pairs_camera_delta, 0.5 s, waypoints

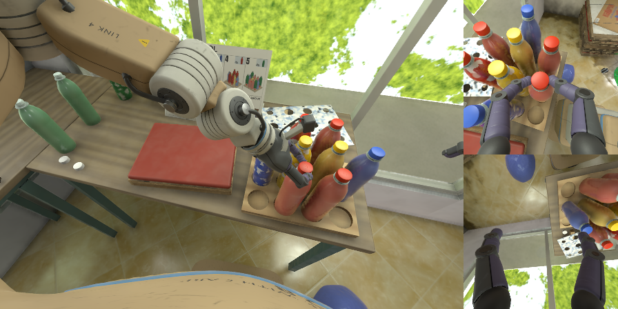R 447 21 311, 7 49 87, -90 -35 27, 126, tips 0 -74 146, 0 74 147. L 159 30 424, 72 37 59, 9 79 -60, 24, tips 0 20 145, 0 -21 146. Base. Head 9 53. Camera 1389, 0 -60 -80

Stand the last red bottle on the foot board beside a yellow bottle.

R: position x=+0 y=+0 z=+0 thumb thumb_x=+0 thumb_y=+0 thumb_z=+0 index index_x=+0 index_y=+0 index_z=+0 | L: position x=+0 y=+0 z=+0 grip=+11 thumb thumb_x=+0 thumb_y=+6 thumb_z=+0 index index_x=+0 index_y=-6 index_z=+0 | base forward=+0 left=+0 turn_left=+0.0
